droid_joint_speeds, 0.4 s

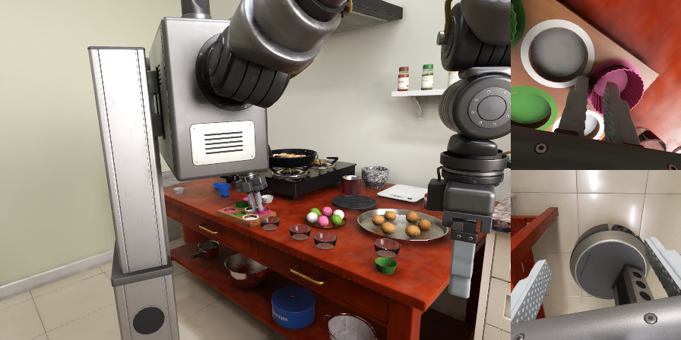R joints -18 117 -8 141 -53 -3 18, 280 -462 224, 1 1 -100, -82 -57 -1, 92. L joints 70 74 -116 127 -38 -29 -9, 314 384 39, 16 -16 -97, 69 -69 23, 16. Torso joints 794. Base. Camera -104 -727 451, 34 91 -21, 93 -36 -4

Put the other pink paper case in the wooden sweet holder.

[0.01, 0.00, -0.01, 0.00, 0.00, 0.00, 0.00, 0.16, 0.12, 0.12, 0.06, 0.14, -0.20, 0.03, 0.13, 0.85, 0.000, 0.000, 0.000, 0.000]
